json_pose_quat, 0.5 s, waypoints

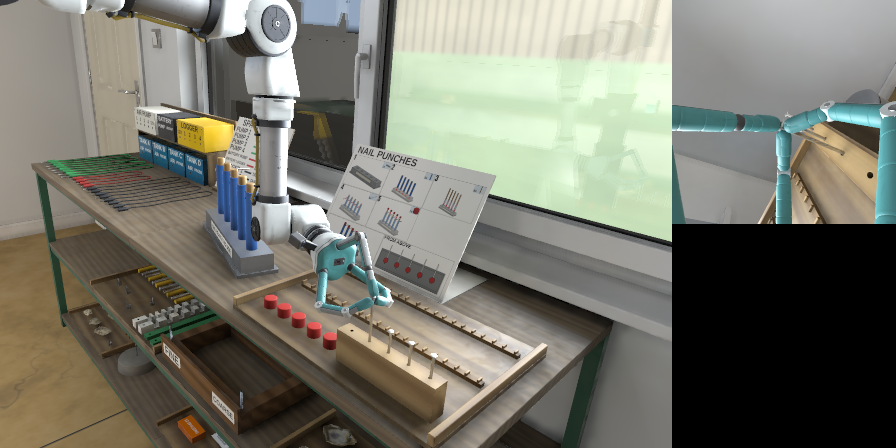R -299 -604 141, -97 21 -13, 12 -3 -99, 4, tips 0 -11 167, 7 4 166, -6 3 167. Base. Camera -739 -121 509, 71 -62 -34, -64 -76 4
{"arm": {"position": [-0.299, -0.604, 0.141], "rotation": [0.513, -0.584, -0.472, 0.416], "gripper": 0.004, "thumb": [0.000, -0.011, 0.167], "index": [0.007, 0.004, 0.166], "middle": [-0.006, 0.003, 0.167]}, "base": [0.000, 0.000, 0.000]}

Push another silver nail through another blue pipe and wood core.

{"arm": {"position": [-0.226, -0.603, 0.191], "rotation": [0.434, -0.656, -0.449, 0.424], "gripper": 0.000, "thumb": [0.000, -0.009, 0.166], "index": [0.003, 0.002, 0.165], "middle": [-0.001, 0.001, 0.164]}}
